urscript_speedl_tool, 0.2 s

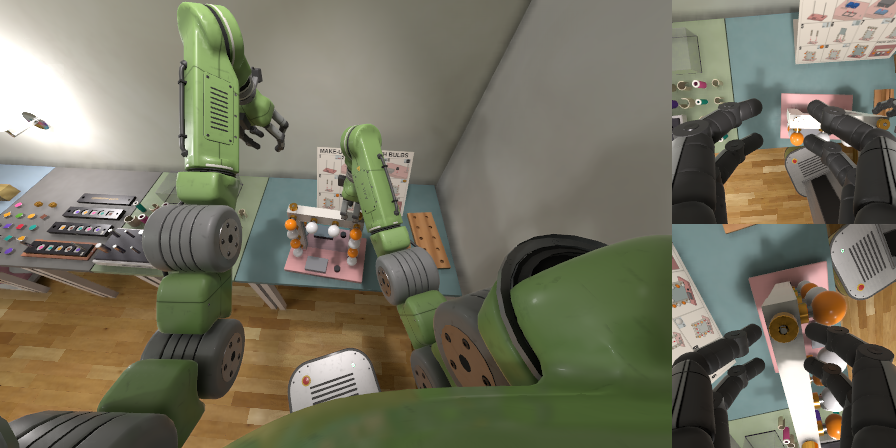R 57 569 449, 0 100 0, -34 0 -94, 38, tips 18 -27 147, 18 27 147, -18 27 147, -18 -27 147. L -177 357 518, 6 94 34, 99 0 -17, 40, tips 19 28 146, 18 -27 146, -18 -28 146, -18 28 146. Base. Camera 1657, 0 82 57, 100 0 0

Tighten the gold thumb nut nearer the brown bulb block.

speedl(in_tool([-0.002, -0.001, 0.032, 0.00, 0.00, 0.00]), a=5) # right
rq_move(202) # right
set_thumb([0.000, 0.045, 0.000]) # right
set_index([0.000, -0.047, 0.000]) # right
set_middle([0.000, -0.042, -0.001]) # right
set_ring([0.000, 0.046, 0.000]) # right
speedl(in_tool([0.000, 0.000, 0.000, 0.00, 0.00, 0.00]), a=5) # left
rq_move(174) # left
set_thumb([0.000, 0.000, 0.000]) # left
set_index([0.000, 0.000, 0.000]) # left
set_middle([0.000, 0.000, 0.000]) # left
set_ring([0.000, 0.000, 0.000]) # left
set_base([0.000, 0.000, 0.00])
